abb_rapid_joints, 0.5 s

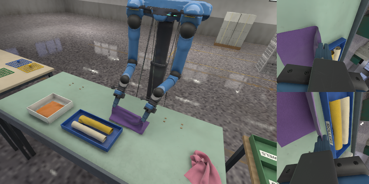R joints -17 -8 102 -15 -56 -67, 521 -132 108, 65 -2 -76, 76 -3 65, 2. L joints -9 -4 99 4 -54 85, 545 127 107, 63 -16 -76, 74 -17 65, 3. Torso joints 789. Base. Camera 1186 326 824, -75 -31 -58, -43 90 8
T_ROB_R: MoveAbsJ [-16.7,-7.6,102.0,-14.5,-56.0,-67.3], vmax, fine, tool0;
T_ROB_R: g_MoveTo 2.0;
T_ROB_L: MoveAbsJ [-9.1,-4.5,98.7,4.4,-53.6,84.6], vmax, fine, tool0;
T_ROB_L: g_MoveTo 3.1;
Set_torso [789.4];
Set_base [0.0,0.0,0.0];

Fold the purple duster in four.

T_ROB_R: MoveAbsJ [-19.6,-14.1,100.5,-20.9,-45.7,-59.1], vmax, fine, tool0;
T_ROB_R: g_MoveTo 0.0;
T_ROB_L: MoveAbsJ [-10.6,-11.0,97.9,3.0,-42.5,85.1], vmax, fine, tool0;
T_ROB_L: g_MoveTo 2.7;
Set_base [0.0,-0.1,0.0];
